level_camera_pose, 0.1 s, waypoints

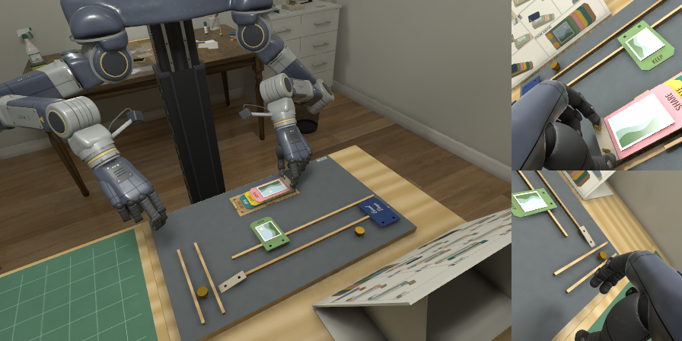R -257 448 441, 1 100 1, 77 0 -64, 54, tips 15 12 124, 24 81 125, 6 81 125, -10 40 66, -21 39 59. L 53 518 624, -8 100 -4, -43 0 90, 25, tips 15 -20 124, 15 -74 125, 6 -45 63, -11 -42 56, -22 -42 51. Base. Camera 571, -4 61 79, 100 6 0
R436612360501600501577500436054t500500500i500500500m500500500r500500500l500500500 L513629406492600496457500590025t500500500i500500500m500500500r500500500l500500500 B500500500

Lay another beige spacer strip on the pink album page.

R446614361502600501556500417042t500507500i500493500m500493500r500500499 L513629406493600496457500590032t500506500i500495500m500500509r501502508l501503506
